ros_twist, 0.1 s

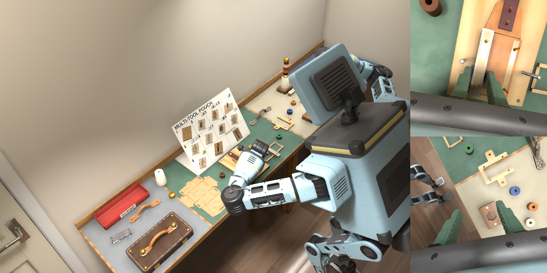R 505 -298 1023, 6 32 -95, 98 -21 -1, 60. L 471 210 843, 32 1 -95, 5 -100 0, 27. Base. Camera -365 1059 2213, 59 -43 -68, -66 -74 -11

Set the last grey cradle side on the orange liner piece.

right_twist: {linear: {x: 0.000, y: 0.000, z: 0.000}, angular: {x: 0.00, y: 0.00, z: 0.00}}
right_gripper: {position: 0.060}
left_twist: {linear: {x: -0.005, y: 0.001, z: 0.080}, angular: {x: 0.00, y: 0.00, z: 0.00}}
left_gripper: {position: 0.027}
cmd_vel: {linear: {x: 0.000, y: 0.000}, angular: {z: 0.00}}
